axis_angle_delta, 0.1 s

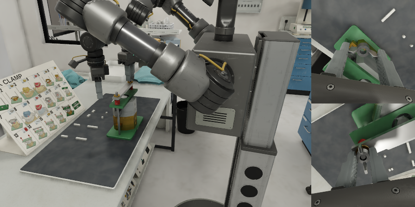R 437 -86 1049, 0 0 -100, 17 99 0, 21. L 504 78 1029, 0 -1 -100, 57 -82 1, 45. Base. Camera 46 827 1386, 26 -87 -43, -96 -28 0

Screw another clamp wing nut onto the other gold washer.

right position: -0.1 0.1 0.0; rotation: 0.91 0.31 0.28 0.2; gripper: 0.0
left position: -4.1 -0.1 5.1; rotation: 0.02 0.01 1.00 19.0; gripper: 3.5
base: 0.0 0.0 0.0
